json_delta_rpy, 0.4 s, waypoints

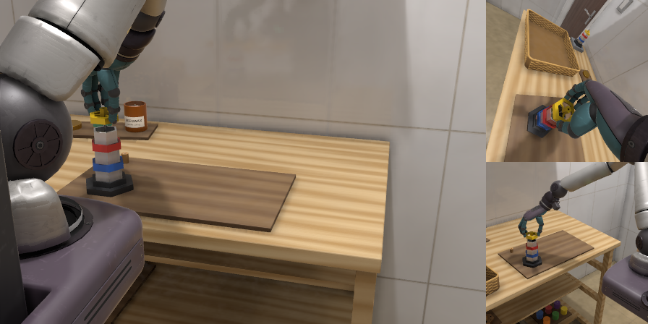R 563 148 164, 2 2 -100, 53 85 3, 46, tips 15 18 124, 21 78 126, 4 78 126, -12 70 121, -28 73 109. Camera -423 -339 469, 91 20 -35, 21 -98 1

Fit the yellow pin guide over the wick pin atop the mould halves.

{"arm": {"position": {"x": -0.1, "y": 0.3, "z": -26.4}, "grip": 0.32, "thumb": {"thumb_x": 3.6, "thumb_y": 37.5, "thumb_z": -12.8}, "index": {"index_x": -0.7, "index_y": -24.5, "index_z": -5.3}, "middle": {"middle_x": 1.2, "middle_y": -15.9, "middle_z": -4.1}, "ring": {"ring_x": 0.0, "ring_y": -0.1, "ring_z": 0.0}, "little": {"little_x": 0.1, "little_y": -0.1, "little_z": 0.0}}}
